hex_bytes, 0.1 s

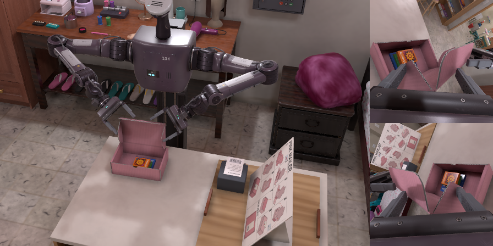R -264 1247 1526, 68 52 -51, -71 65 -28, 102. L -104 1247 1491, -84 53 -16, -52 -65 56, 102. Base. Camera 1450, 1 63 78, 100 -1 0

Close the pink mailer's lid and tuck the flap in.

80F8208328167CE81E1327F77E98388157EC7C8130800800800
